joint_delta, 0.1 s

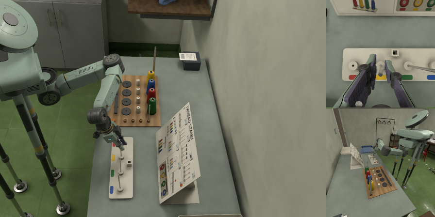R joints -2 105 79 125 95 96 78, 490 -375 922, 38 -15 -91, -35 -94 0, 18. Torso joints 613. Base. Camera 230 -1210 2187, 33 58 -74, 91 -41 8

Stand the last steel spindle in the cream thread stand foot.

R500500500500500500500504 B500500500
